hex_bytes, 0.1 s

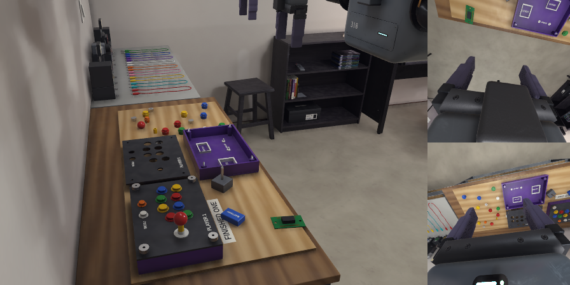R 122 231 1450, 0 100 0, 25 0 -97, 94. L 205 235 1066, 0 100 0, -25 0 97, 94. Base. Camera 720, 0 46 89, 100 0 0

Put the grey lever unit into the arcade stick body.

8008008008008008000008008008008008008000008F06E5800
